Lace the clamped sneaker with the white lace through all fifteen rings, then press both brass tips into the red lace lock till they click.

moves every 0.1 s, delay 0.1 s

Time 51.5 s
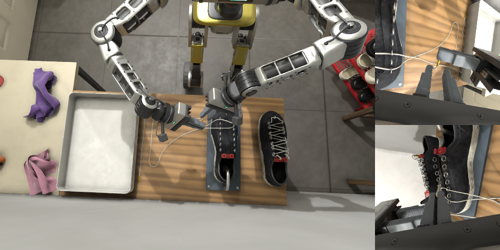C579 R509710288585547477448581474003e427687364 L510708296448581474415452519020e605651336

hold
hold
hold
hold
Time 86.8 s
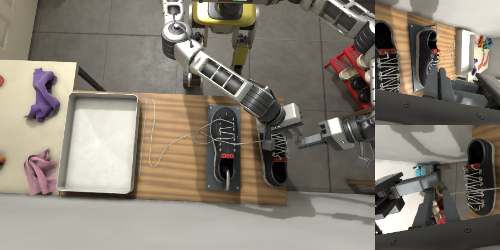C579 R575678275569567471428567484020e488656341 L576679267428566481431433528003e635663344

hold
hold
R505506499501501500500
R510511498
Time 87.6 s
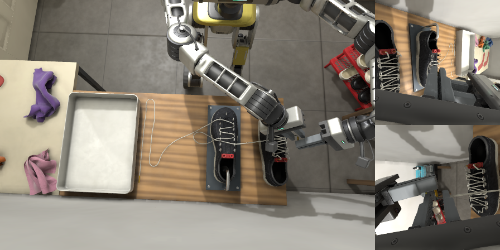C579 R579681274569566472428568486020e492659341 L576679267428566481431433528003e635663344

hold
R500500500500500500480
hold
hold
hold
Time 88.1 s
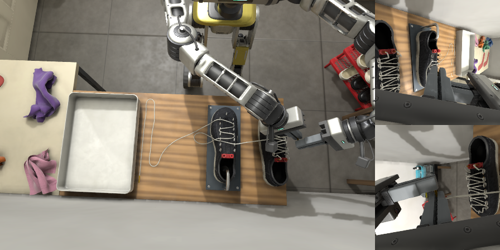C579 R579681274569566472428568486003e492659341 L576679267428566481431433528003e635663344

hold
hold
hold
L500500500499500500511
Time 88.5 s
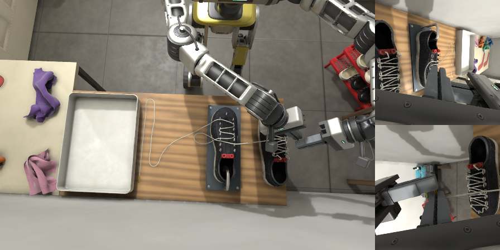C579 R579681274569566472428568486003e492659341 L576679267428566481431433528003e635663344

hold
hold
hold
L502499500500500499506
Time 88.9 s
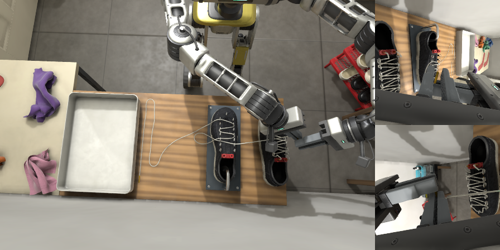C579 R579681274569566472428568486003e492659341 L576679267428566480431433529014e635663344

L514494502500499497500
R498502500501502502500 L524494503500498494500
R489513500505511511500 L518513498500496490500
R479525500510520521500 L506535492500495486500
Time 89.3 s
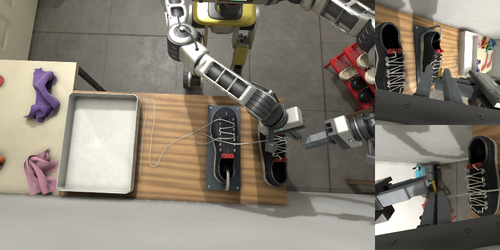C579 R578682274566569470426566490003e493657341 L583678267433571478426438527020e637661346

R474530499513528522500 L500538491500496486500
R474530499513533518500 L499529493499497490500
R476530499512536513500 L499516496499498495500
R477529498510538508500 L500505499500499498500
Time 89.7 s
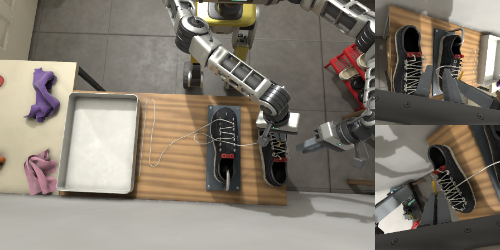C579 R567695274528590466416540537003e503654345 L583693264447581474415452523020e636663344

R477529497508539503500
R477528496506539500500
R477527496504539497500
R478526496502539494500
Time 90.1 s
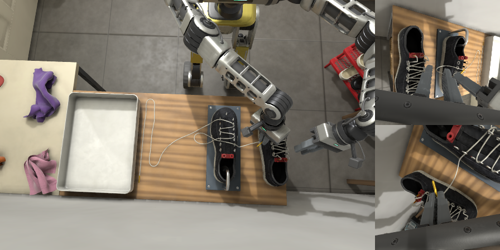C579 R557708273505594467451531582003e505658344 L583693264448582474415453523020e636663344

R477523495501539492500 L500500500
R475521495501535491500
R469517497501522494500
R464513499
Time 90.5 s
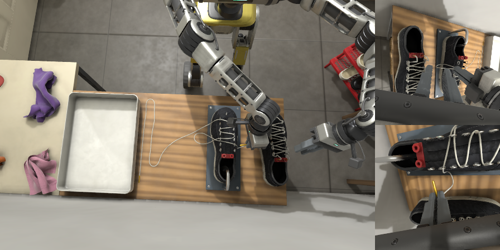C579 R546718271498595468503532595003e497658342 L583693264448582474415453523020e636663344

R470511498
R480511496
R491507492
R495505489
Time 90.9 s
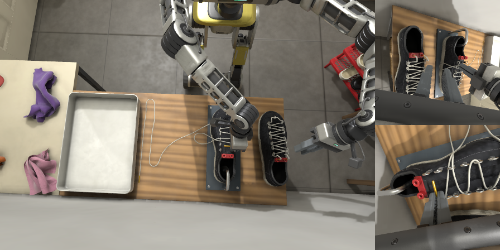C579 R535722270498595468506532595003e490658341 L583693264448581474415453523020e636663344

R500502492
R501499498
hold
hold
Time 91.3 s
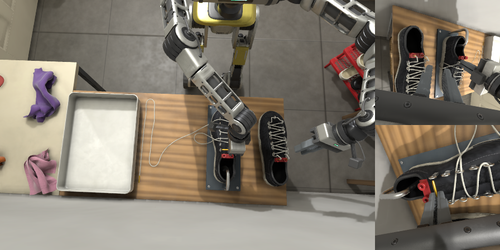C579 R534723267498595468506532595003e491659340 L583693264448582474415453523020e636663344

hold
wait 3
R499502499
R498504499
R495503499
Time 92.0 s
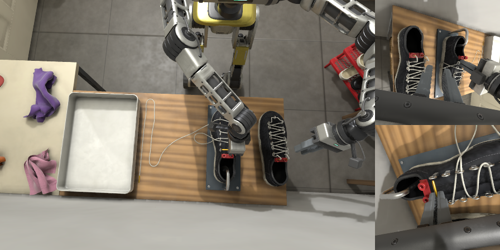C579 R534724267498595468506532595003e491660340 L583693264448582474415453523020e636663344

R491502500
R489501501
R490502502
R493501501
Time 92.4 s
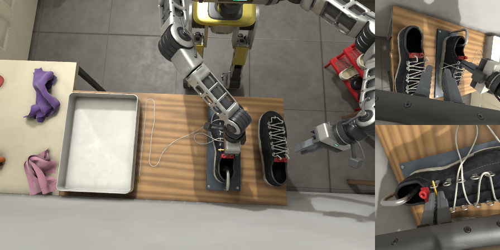C579 R529725268498595468506532595003e487659340 L583693264448582474415453523020e636663344

R498500500500500500510
hold
hold
R500498498
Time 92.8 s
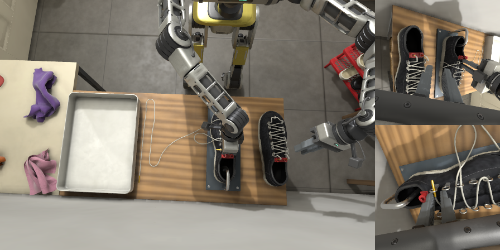C579 R529725268498595469506531595012e486658340 L583693264448582474415453523020e636663344

R500496499
R500490501
R498484503499500500504
R487489504
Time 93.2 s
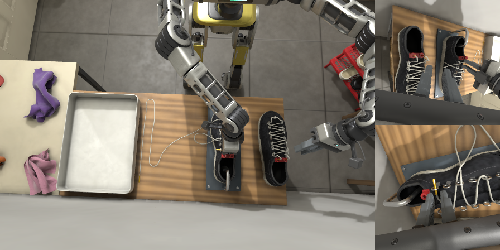C579 R529721269498595468506532595017e485656341 L583693264448582474415453523020e636663344

R476496503
R481500501
R494500500
hold
